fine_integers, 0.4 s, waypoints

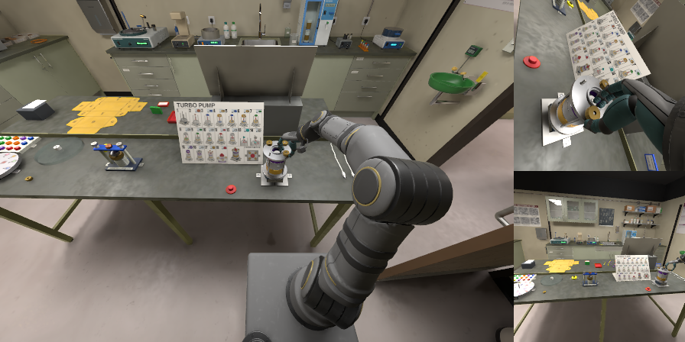R 526 40 203, 3 2 -100, 75 66 3, 33, tips 13 16 105, 20 62 105, 6 63 106. Base. Head 0 50. Camera 16 159 687, 64 0 -77, 0 -100 0
52588,4002,20311,12940,28424,447,3344,1314,1650,10461,2013,6232,10530,588,6276,10579,0,0,0,13,8724

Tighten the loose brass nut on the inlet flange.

52638,3943,20276,-2102,31383,815,3334,1346,1609,10461,2010,6214,10527,586,6283,10576,-3,-1,-1,19,8723
